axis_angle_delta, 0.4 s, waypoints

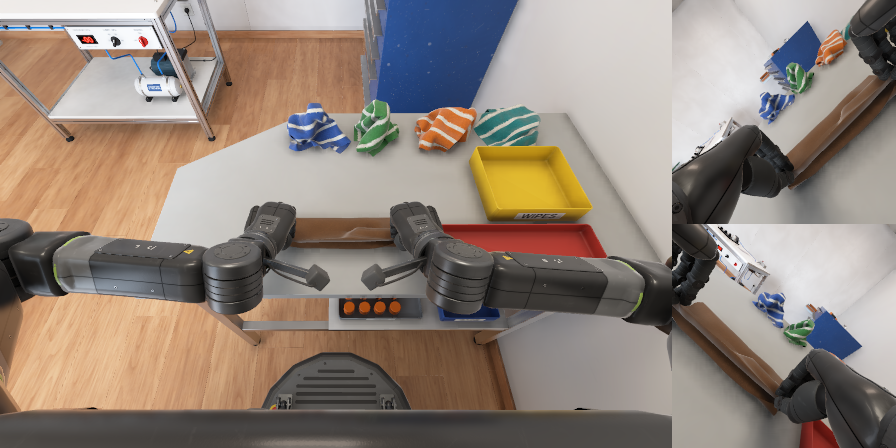R 378 -118 46, 27 0 -96, 95 17 26, 0, tips 13 38 125, 17 50 125, 3 50 126, -12 47 122, -28 49 109. L 378 94 46, 27 0 -96, -95 17 -27, 0, tips 14 -39 125, 20 -51 126, 4 -49 125, -13 -47 122, -28 -48 109. Base. Head 0 55. Camera 88 0 553, 53 0 -85, 0 -100 0

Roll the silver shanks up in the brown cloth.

right position: -0.2 0.0 -0.4; rotation: -0.13 -0.92 0.38 0.3; thumb: 0.4 2.4 -1.0; index: 0.2 -1.4 -0.6; middle: 0.1 -0.9 -0.4; ring: 0.0 0.0 0.0; little: 0.0 0.0 0.0
left position: -0.3 0.1 -0.5; rotation: 0.80 0.49 -0.35 0.1; thumb: 0.4 -2.4 -1.0; index: 0.0 1.6 -0.6; middle: 0.0 0.5 -0.3; ring: 0.0 0.0 0.0; little: 0.0 0.0 0.0
base: 0.0 0.0 0.0
head: 0.0 -0.1
